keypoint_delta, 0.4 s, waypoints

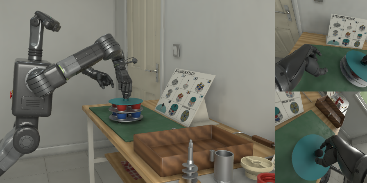R -65 293 1585, -7 99 12, 45 14 -88, 24, tips 15 20 124, 15 73 125, 6 43 72, -10 40 62, -21 39 57. L -185 282 1799, 45 72 -53, -77 0 -64, 33, tips 15 -14 124, 15 -80 125, 7 -43 74, -10 -40 66, -22 -39 59. Base. Camera 443, 0 17 99, 100 0 0

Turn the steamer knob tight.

R510501512455499444510500507t500500500m500500502r500500503l500500502 L501500500t500499500i500500500m500500500r500500500l501500500 B500500500
